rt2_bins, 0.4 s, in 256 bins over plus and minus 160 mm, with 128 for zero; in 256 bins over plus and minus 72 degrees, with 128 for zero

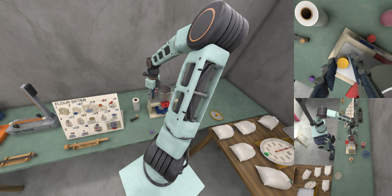R 420 -213 182, 1 0 -100, 44 -90 0, 32. Base. Camera -12 93 728, 59 -36 -73, -52 -85 0

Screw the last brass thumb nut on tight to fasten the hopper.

0 128 128 128 128 128 210 198 128 128 128
